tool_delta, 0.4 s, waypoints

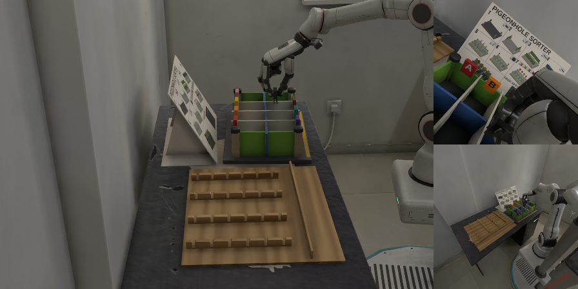R 188 765 2023, -8 100 -1, -100 -8 0, 8, tips 22 52 176, 34 82 178, 9 81 178, -14 60 80, -31 60 72. Base. Camera 941, -1 43 90, 100 3 0

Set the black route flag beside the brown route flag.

R413458495500500500492t501512497i499495498m499494497r500500500l501500500 B500500500
